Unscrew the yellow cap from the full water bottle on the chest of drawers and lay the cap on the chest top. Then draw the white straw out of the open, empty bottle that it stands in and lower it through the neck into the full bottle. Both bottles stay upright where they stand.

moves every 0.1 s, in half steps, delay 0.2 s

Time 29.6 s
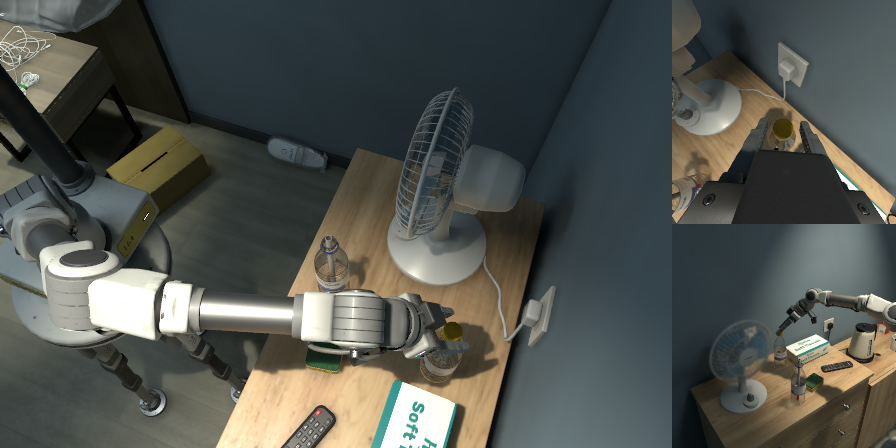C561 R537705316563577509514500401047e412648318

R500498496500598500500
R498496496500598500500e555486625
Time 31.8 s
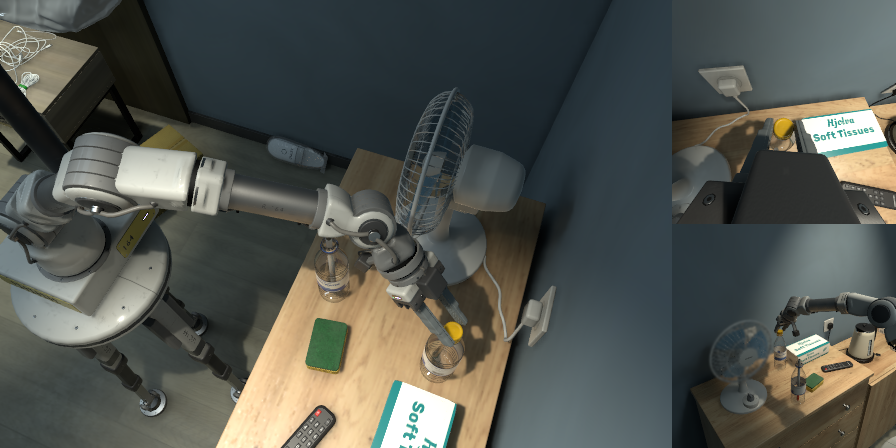C561 R537704315557577471455500411031e418637342

R501532506503406507500
R500530504503408507500
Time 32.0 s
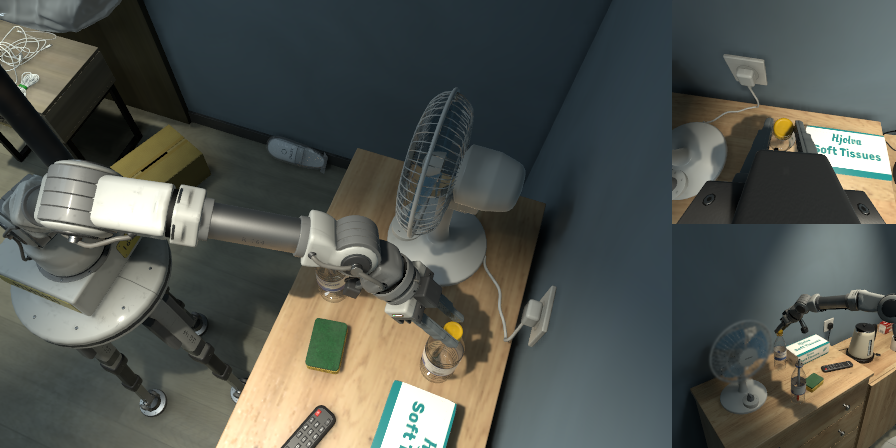C561 R537704316563577489483500401031e414640330

R500528504501408506500
R500526504501412503500
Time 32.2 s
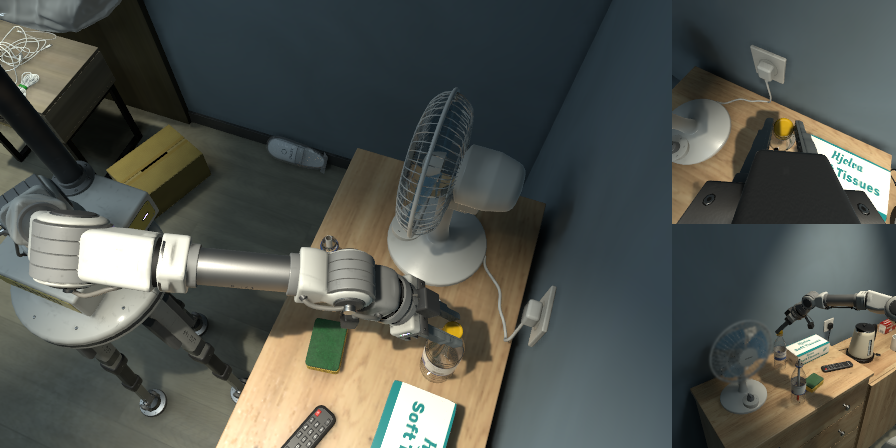C561 R537704316563577508513500401031e412649318

R499522502501426503500
R499514502501444503500
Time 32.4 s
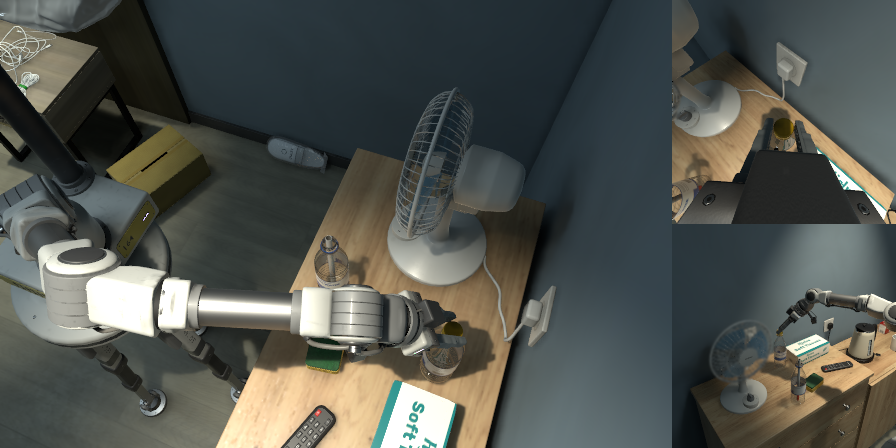C561 R537704316558577527542500409031e416659313

R500506500500470500500
R500494500
